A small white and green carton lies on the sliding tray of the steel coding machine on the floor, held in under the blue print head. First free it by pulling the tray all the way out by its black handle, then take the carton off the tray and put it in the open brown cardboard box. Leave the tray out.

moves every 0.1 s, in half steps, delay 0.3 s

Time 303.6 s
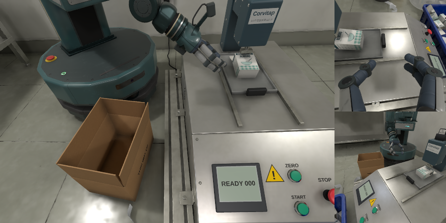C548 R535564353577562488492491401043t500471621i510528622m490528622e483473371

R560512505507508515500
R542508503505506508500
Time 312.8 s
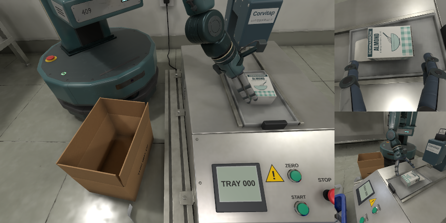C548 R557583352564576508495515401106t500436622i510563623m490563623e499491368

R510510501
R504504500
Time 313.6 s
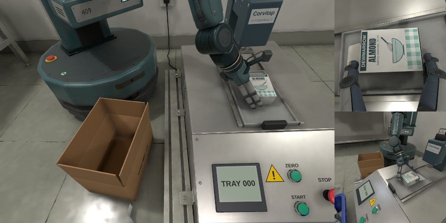C548 R563590353564576508495515401106t500436622i510563623m490563623e502498369

Rt500504500i500495500m500496500
Rt500504500i500495500m500496500
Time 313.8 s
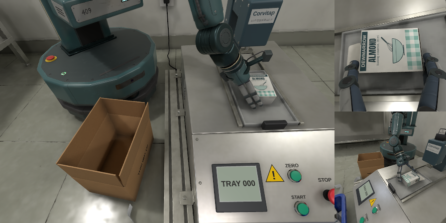C548 R563590353564576509496515401106t500439623i510560623m490561623e502499369

Ri500495500m500496500
Rt500503500i500495500m500496500
Rt500503500i500495500m500496500
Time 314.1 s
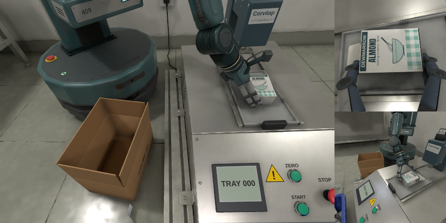C548 R563590353564576509496515401100t500442623i510556623m490557623e502499369

Rt500498500i500500501m500496500
Ri500501500m500496500
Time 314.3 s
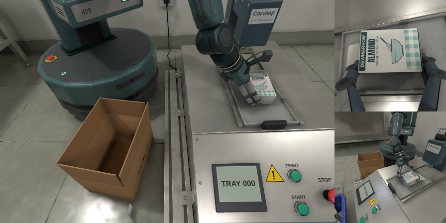C548 R563590353564576509496515401095t500445623i510553623m490554624e502499369

Rt500504501i500497501m500499500
Rt500510502i500493501m500498501
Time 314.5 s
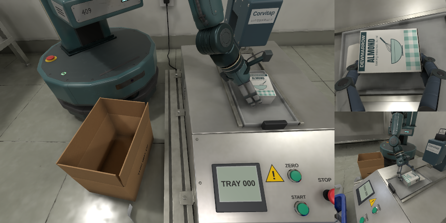C548 R563590353564576509496515401092t500445622i510551623m490552624e502499369

R498496500t500513502i500490501m500495501
R492486499m500493502
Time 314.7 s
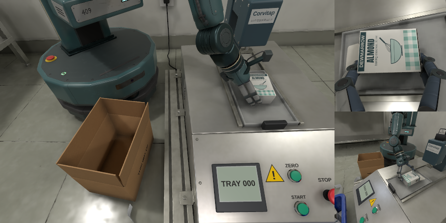C548 R563590353564576509496515401094t500443622i510552623m490550623e502499369

R484476499i500490501m500492501
R470464496498502502500
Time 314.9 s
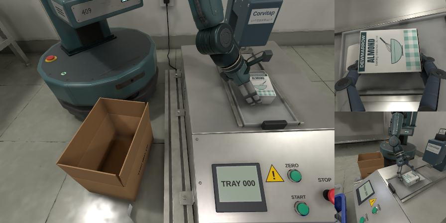C548 R563590353564576509496515401091t500446623i510551623m490552623e502499369

R456454493494504504500
R437452487490504505500
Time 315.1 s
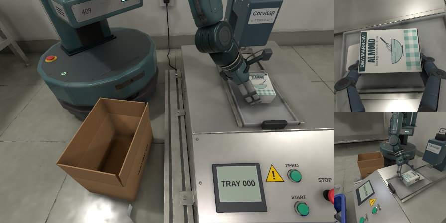C548 R562588353564576509496515401090t500447623i510551623m490551624e501497369

R419456482485506509500
R407464477481508513500
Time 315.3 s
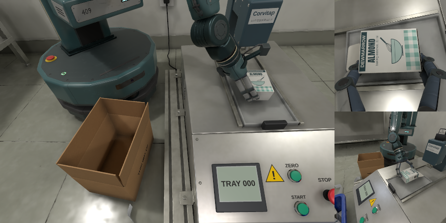C548 R558584352564577507495513401089t500447623i510550623m490551624e500493369

R402474476477510514500
R400484476475510514500
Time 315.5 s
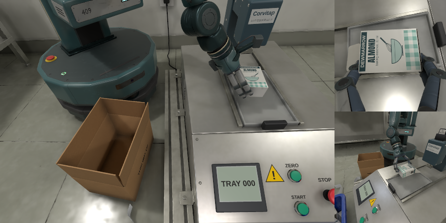C548 R550579351562578502492508401089t500447623i510550623m490550624e497485369

R398492474477510516500
R398498472481510519500
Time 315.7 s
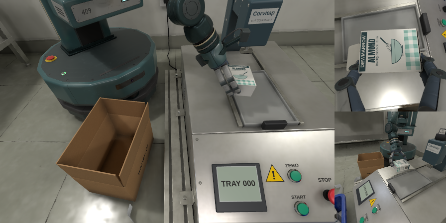C548 R540575348558581493489500401089t500447623i510550623m490550624e493478370

R398498472485508519500
R396500472493506517500
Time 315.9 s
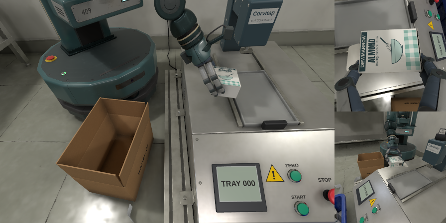C548 R529574345553583484485490402089t500447623i510550623m490550624e488474372

R398500470499506518500
R398500468502506520500
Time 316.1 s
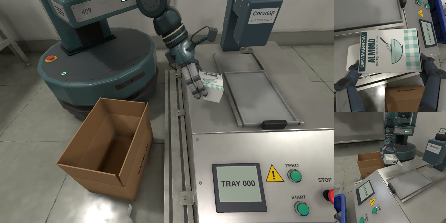C548 R517574342547585476483482403089t500447623i510550623m490550624e483472374

R398500470504504520500
R398502470508504521500
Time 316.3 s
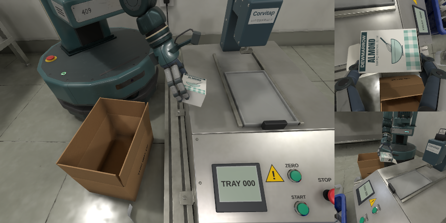C548 R506574339541587474482479404089t500447623i510550623m490550624e478471373

R400502470513504519500
R410502471515504517500
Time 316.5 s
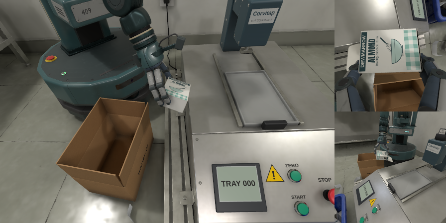C548 R495574336533591474482479404089t500447623i510550623m490550624e472469370

R418502476515502517500
R429502481513502515500
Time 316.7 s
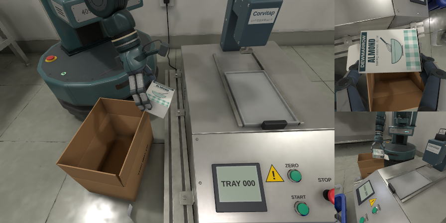C548 R483575333526594477482481403089t500447623i510550623m490550624e467467366

R449500484509502511500
R465500489508502507500
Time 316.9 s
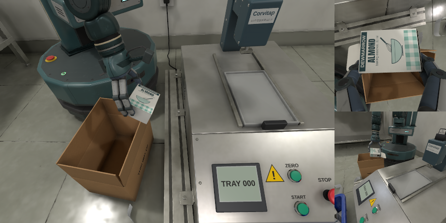C548 R474575330520596482482486403089t500447623i510550623m490550624e461466360

R469500492506502506500
R471500492508500507500e481502489
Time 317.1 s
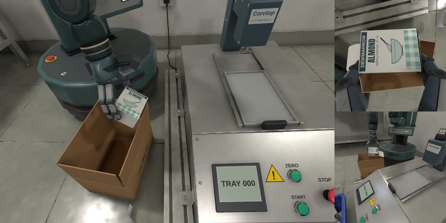C548 R466575328514598486482489402089t500447623i510550623m490550624e455465354

R471500490508500507500e482508501
R457496491509502509500
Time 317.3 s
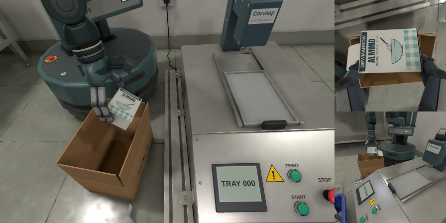C548 R463575327512599488481491402089t500447623i510550623m490550624e452465351

R439494483511502513500
R443500484511502513500
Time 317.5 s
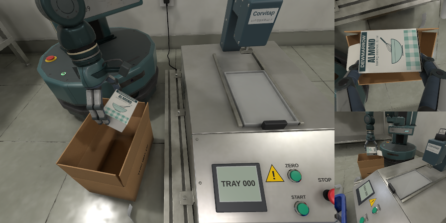C548 R461576326511599491482493402089t500447623i510550623m490550624e450465349

R457502489511500511500
R472500494508500507500
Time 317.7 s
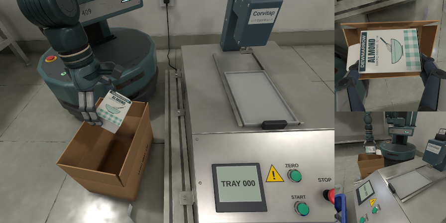C548 R455575324507600494481496402089t500447623i510550623m490550624e448465349

R488500497
R498498500500500502500
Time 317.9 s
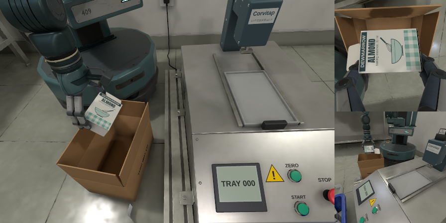C548 R449576323503600499481499402089t500447623i510550623m490550624e445466348

hold
hold
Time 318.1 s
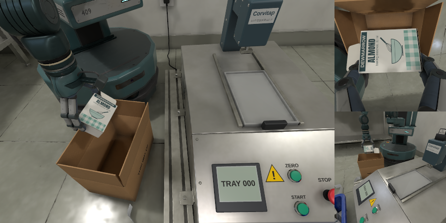C548 R447576322501600501481501402089t500447623i510550623m490550624e443467347

R500500500
R500510500
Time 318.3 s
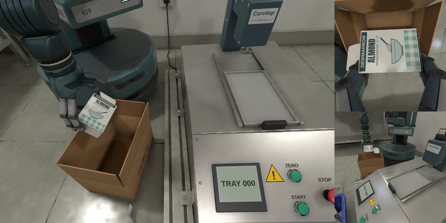C548 R447576322500600501481501402089t500447623i510550623m490550624e444467347

R500526500
R498544500498502500500
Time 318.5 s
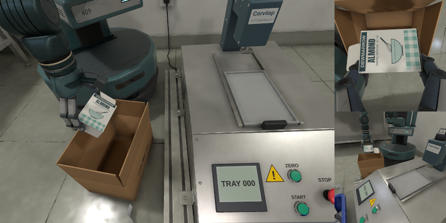C548 R447576322500600501481501402089t500447623i510550623m490550624e444467347

R498564500
R500578500
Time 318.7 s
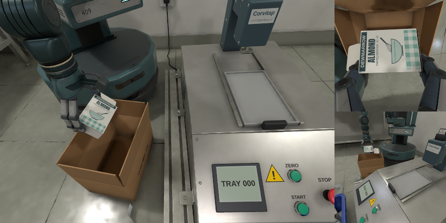C548 R447578322500600501481501402089t500447623i510550623m490550624e444468346

R500586500
R498588500502498500500
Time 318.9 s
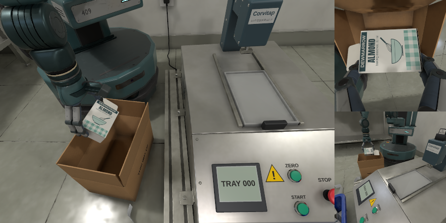C548 R447583322500600500480500402089t500447623i510550623m490550624e444472344

R498588500504500498500
R500588500504500498500
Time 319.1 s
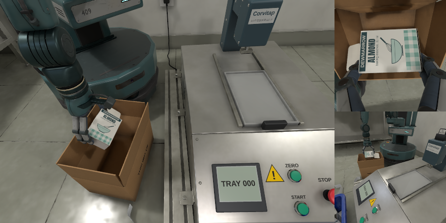C548 R447593322500600501480501402089t500447623i510550623m490550624e445479339

R500588500504500498500
R500582500506500498500
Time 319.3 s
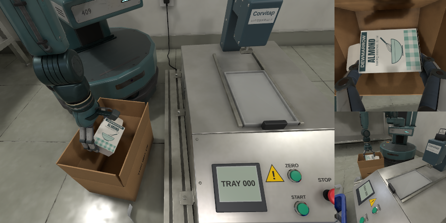C548 R447603322500600502480502402089t500447623i510550623m490550624e445488335

R500574498506500498500
R500564498
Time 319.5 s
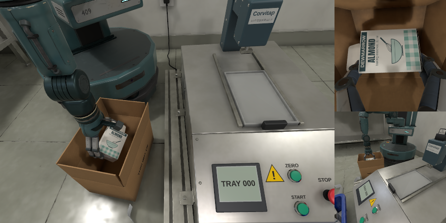C548 R447613322501600504480504402089t500447623i510550623m490550624e445497333

R500556500502500500500
R500546500
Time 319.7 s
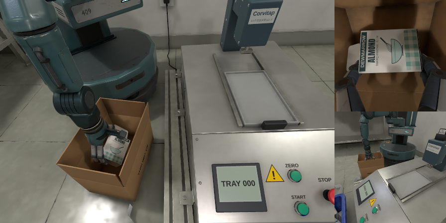C548 R447622322501600507480507402089t500447623i510550623m490550624e444507332

R500538500
R500528500
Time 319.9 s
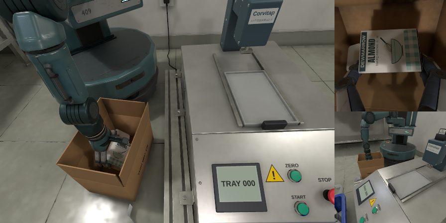C548 R447629322501600508480508402089t500447623i510550623m490550624e444515332

R500520500
R500512500
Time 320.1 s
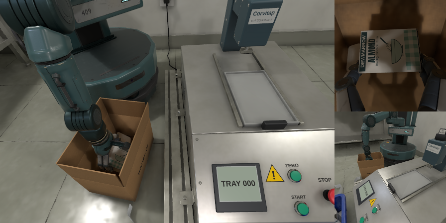C548 R447634322501600509480509402089t500447623i510550623m490550624e444521334

hold
hold
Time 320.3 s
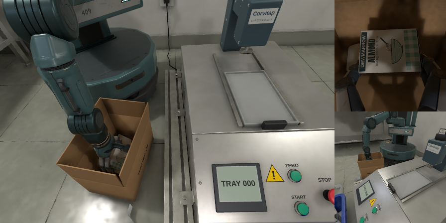C548 R447637322501600509480509402089t500447623i510550623m490550624e444525335

hold
Rt500504501i500495501m500496501
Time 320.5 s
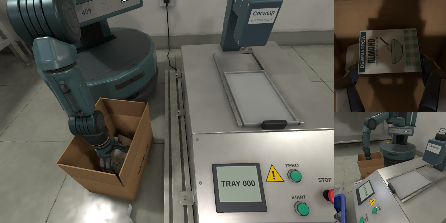C548 R447638322501600509480509402089t500447623i510550623m490550624e444527335

Rt500501500i500500501m500500501
Rt500499500i500502500m500502500
Rt500497500i500503500m500503500
Rt500496500i500503500m500503500
Rt500492500i500508500m500508500
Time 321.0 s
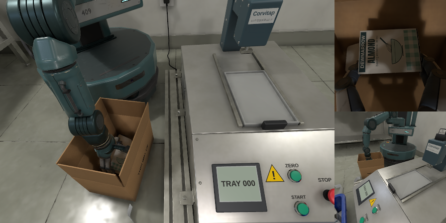C548 R447638322501600509480509402090t500446623i510551624m490551624e443527335

Rt500492500i500509500m500508500
Rt500495500
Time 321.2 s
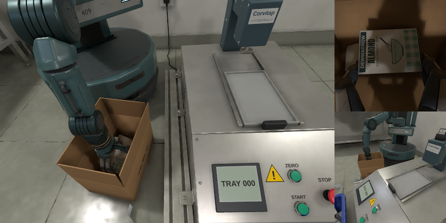C548 R447638322501600509480509402093t500445622i510553624m490553624e444527335

Rm500503500
hold
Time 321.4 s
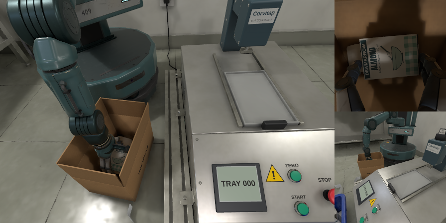C548 R447638322501600509480509402100t500441623i510556624m490556624e444527335

R498492500
R498480500
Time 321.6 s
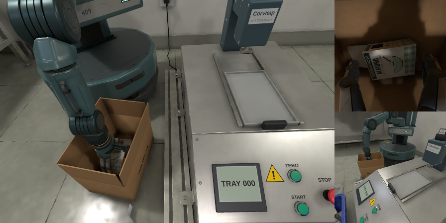C548 R447638322501600509480509402106t500436622i510562623m490562624e444527335

R500462502
R502444500498500500500
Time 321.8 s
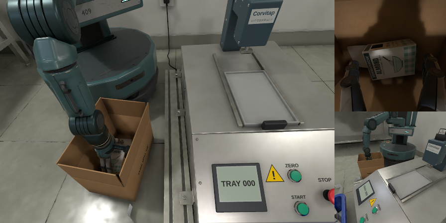C548 R447638322501600509480509402106t500436623i510563623m490563624e444527335

R500426500496500500500
R500412502496500500500
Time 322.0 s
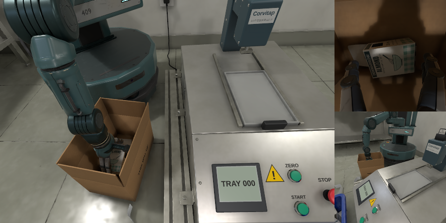C548 R446636322501600508480508402106t500436623i510563623m490563624e443525335

R500400502494500502500
R500394502492500501500
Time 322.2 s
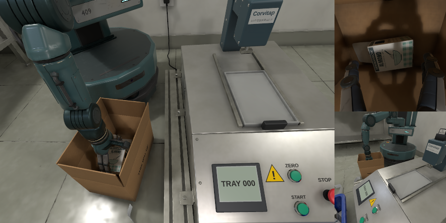C548 R447630322501600508480508402106t500436623i510563623m490563624e444518333

R500394502494500502500
R500394502496500502500
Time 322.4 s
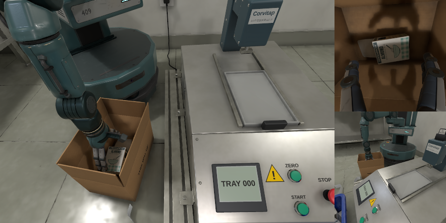C548 R447621322501600506480506402106t500436623i510563623m490563624e444508332

R500394502
R500398502500500500500
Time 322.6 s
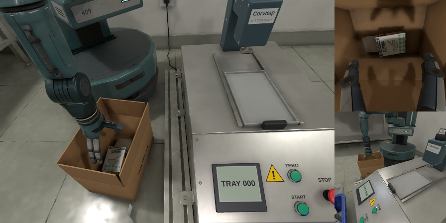C548 R447609322501600502480502402106t500436623i510563623m490563624e445496333

R500408500
R500422500
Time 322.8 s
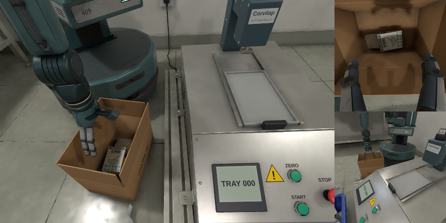C548 R447597322500600500480500402106t500436623i510563623m490563624e445485336

R500440500
R500458500
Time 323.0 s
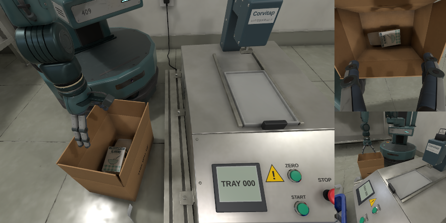C548 R447586322500600499480500402106t500436623i510563623m490563624e444475341

R500476500
R498490502
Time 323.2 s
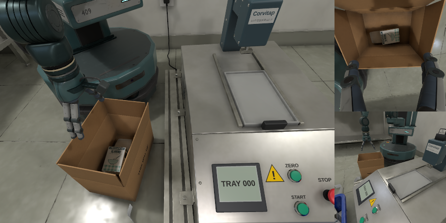C548 R447577322500600500480500402106t500436623i510563623m490563624e444468346

hold
hold
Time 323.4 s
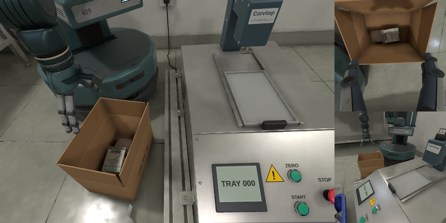C548 R447572322500600500480500402106t500436623i510563623m490563624e443465349

hold
hold
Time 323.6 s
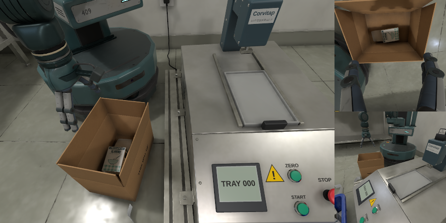C548 R447571322500600500480500402106t500436623i510563623m490563624e443464350

R500498500
hold
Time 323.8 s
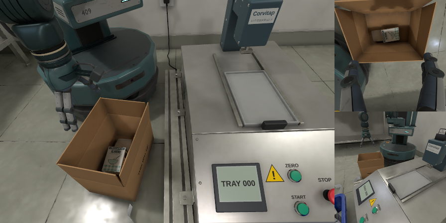C548 R447571322500600500480500402106t500436623i510563623m490563624e443464350

hold
R500500500
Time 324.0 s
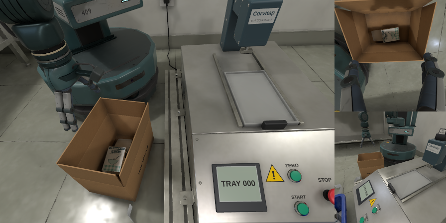C548 R447571322500600500480500402106t500436623i510563623m490563624e443464350

hold
hold
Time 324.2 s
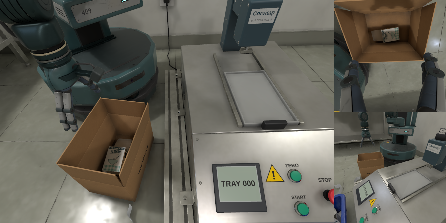C548 R447571322500600500480500402106t500436623i510563623m490563624e443464350

hold
hold
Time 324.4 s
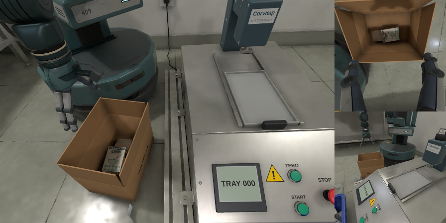C548 R447571322500600500480500402106t500436623i510563623m490563624e443464350

done
